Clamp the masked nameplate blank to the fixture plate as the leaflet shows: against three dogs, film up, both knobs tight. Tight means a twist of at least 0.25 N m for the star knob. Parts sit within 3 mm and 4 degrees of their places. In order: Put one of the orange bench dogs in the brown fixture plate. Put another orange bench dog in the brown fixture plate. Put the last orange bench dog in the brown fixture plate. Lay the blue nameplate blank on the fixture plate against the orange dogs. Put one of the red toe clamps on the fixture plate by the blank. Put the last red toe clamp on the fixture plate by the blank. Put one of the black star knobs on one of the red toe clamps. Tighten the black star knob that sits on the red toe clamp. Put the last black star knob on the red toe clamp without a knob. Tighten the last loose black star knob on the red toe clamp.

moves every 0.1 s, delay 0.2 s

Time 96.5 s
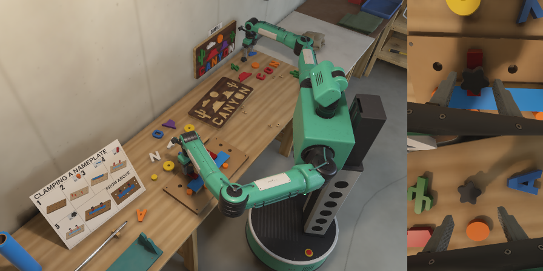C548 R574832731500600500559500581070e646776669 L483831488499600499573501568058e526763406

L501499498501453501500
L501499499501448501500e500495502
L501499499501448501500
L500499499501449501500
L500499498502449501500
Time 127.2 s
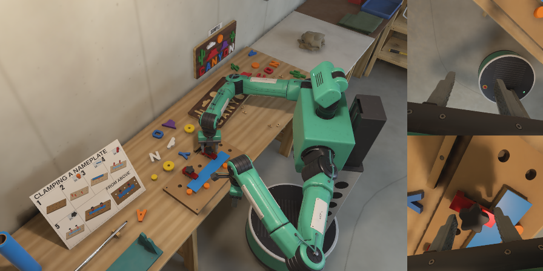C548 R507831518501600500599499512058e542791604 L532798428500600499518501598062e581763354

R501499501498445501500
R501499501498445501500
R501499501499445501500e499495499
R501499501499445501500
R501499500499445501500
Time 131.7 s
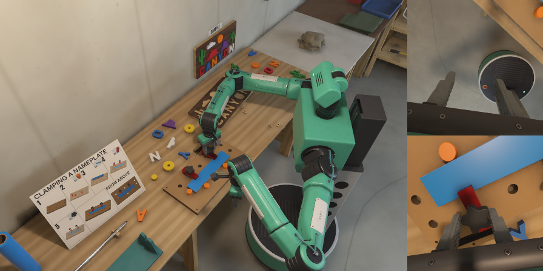C548 R507831518500600500414500448043e542784605 L532798428500600499518501598062e581763353

R502499501502555498500e499502497
R502499501501555498500
R502499501501556497500
R502500501501556497500e499504496
R503500501501555497500
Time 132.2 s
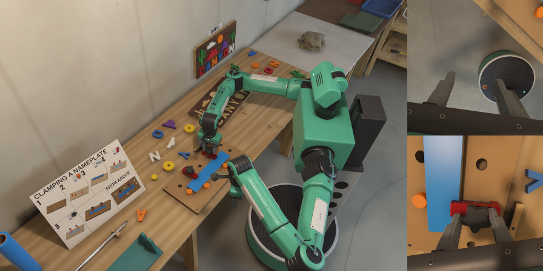C548 R506831518499600500411499545043e542785605 L532798428500600499518501598062e581763353

R503500502501555497500
R503500502500555497500e500504499
R503500502500556498500
R503500502500556498500
R503500502500555498500
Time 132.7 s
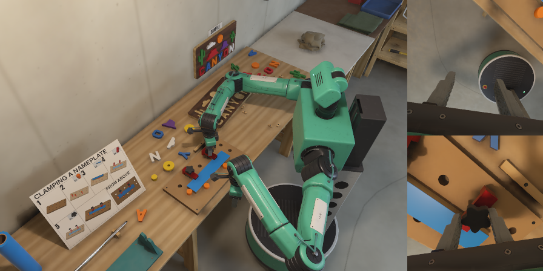C548 R506831518500600501491499600043e541787604 L532798428500600499518501598062e581763353

R503500502500555498500e500505498
R503500502501555498500
R503500502501555498500
R503500502501555498500
R503500502501555497500e499504496
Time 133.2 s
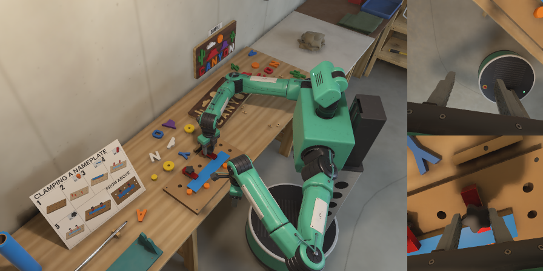C548 R506831518500600500580500561043e542789604 L532798428500600499518501598062e581763353

R503500502501542497500
R503500501501520498500
hold
hold
R501499501500500500500
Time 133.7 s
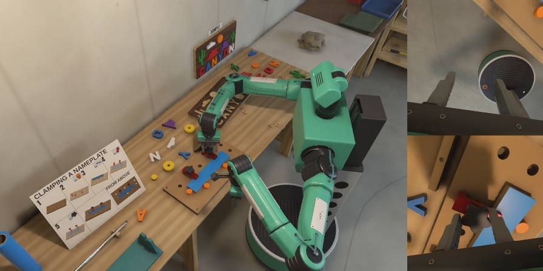C548 R506831518500600500600500497043e542791604 L532798428500600499518501598062e581763353

hold
hold
hold
R501499501500500500515
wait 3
R502499500500497500500
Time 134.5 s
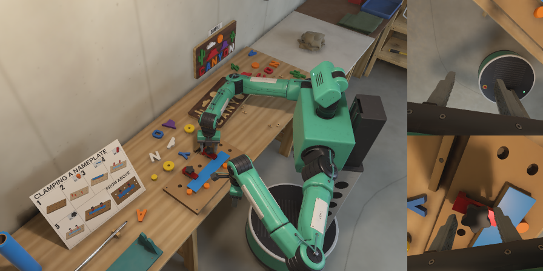C548 R506831518500600500600500496058e542791604 L532798428500600499518501598062e581763354

R502499500500480499500
R503500501500461499500
R502500501499451500500
R502499501499449500500e499494500
R502499501499448501500
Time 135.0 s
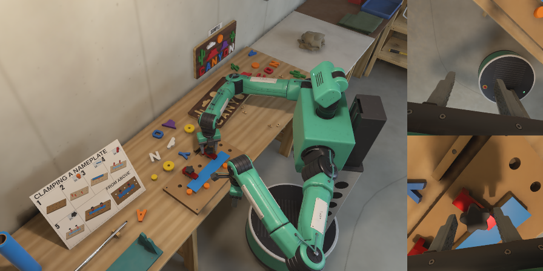C548 R506831518501600501594499533058e542791603 L532798428500600499518501598062e581763353

R501499500499448501500
R501499501499449501500
R501499501499449500500e499494499
R502499501499448500500
R502498501498448501500
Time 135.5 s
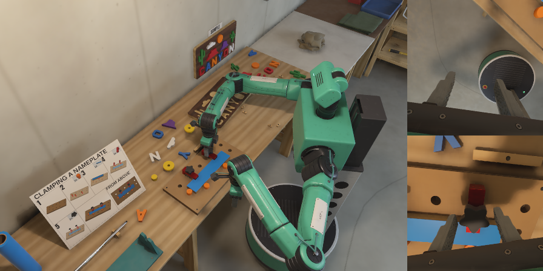C548 R506831518501600501529499596058e542789604 L532798428500600499518501598062e581763354

R502499501498449501500
R501499501499449501500e499496499
R501499501499449501500
R501499501499448501500
R502499501499448501500
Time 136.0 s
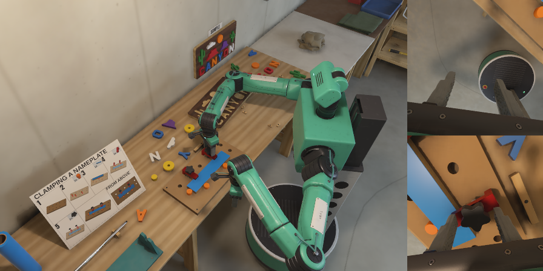C548 R506831518501600500447500585058e542786604 L532798428500600499518501598062e581763353

R502499501499449501500e499496498
R501499501499449500500
R501499501499449500500
R502500500499449501500e500497501
R502499500498451501500
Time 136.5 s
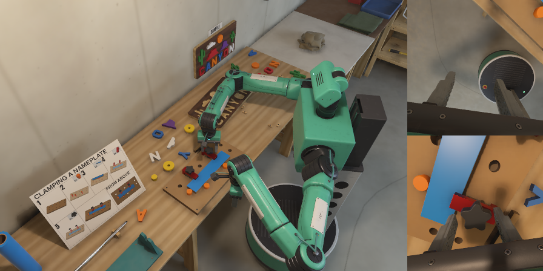C548 R507831519502600501400502497058e542785605 L532798428500600499518501598062e581763353

R501499501499467501500
R501499501500487500500
hold
R501499501500500500460
R501499501500500500460
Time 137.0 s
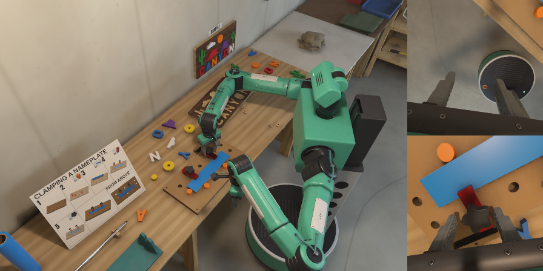C548 R507831518502600501418502443058e541784605 L532798428500600499518501598062e581763354

R501499501499500500460
hold
R501499501500500501460
R502499501500500500490
R502499501500503500490
R502499501501520500490
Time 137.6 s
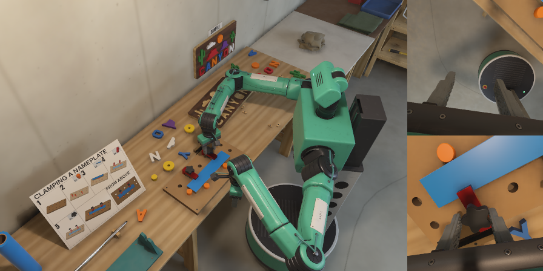C548 R507831518502600500418502443043e541784605 L532798428500600499518501598062e581763353

R502499501501540500500
R502500501502551499500e499501497
R502500501502553499500
R502500501502554498500
R502500501502554498500
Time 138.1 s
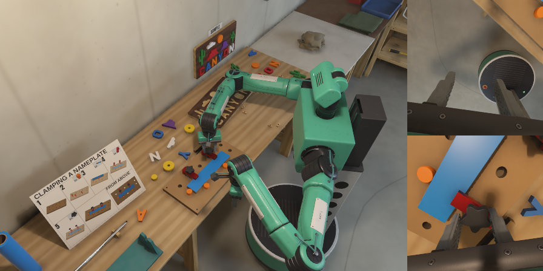C548 R507831518501600500400501497043e542785605 L532798428500600499518501598062e581763353

R502500501502554497500e499501497
R502500501501553497500
R502500501501553497500
R502500501501553498500
R502500501501554498500
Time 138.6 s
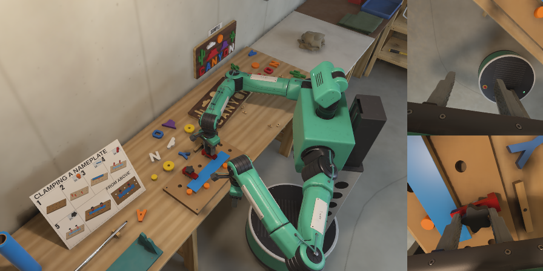C548 R506831518500600500434500575043e541785604 L532798428500600499518501598062e581763354

R502500501501554498500
R502500502501554498500e499504496
R502500502501553498500
R502500502502553498500
R502500502502554498500e499503496
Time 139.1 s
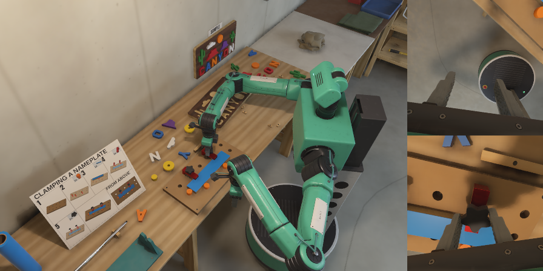C548 R506831518500600500525500597043e542788604 L532798428500600499518501598062e581763354

R502500502502554498500
R502500502502551498500
R502500502501534498500
R502500501501515498500
hold
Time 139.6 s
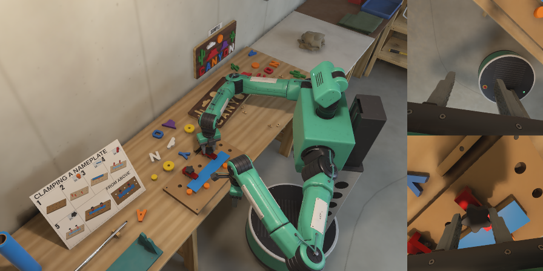C548 R506831518500600500596500529043e542790604 L532798428500600499518501598062e581763354

hold
R502499501500502499519
hold
hold
hold
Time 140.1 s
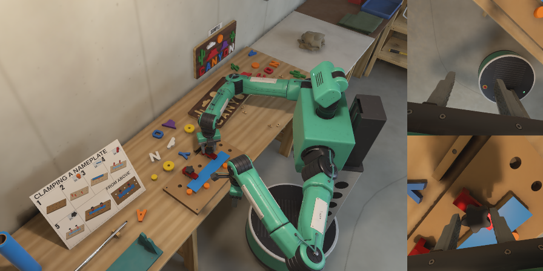C548 R506831518501600500597499524046e542791603 L532798428500600499518501598062e581763353

hold
R502492502
R502482505500500500504
R503470516e502481512
R504462527500500500507e506465524
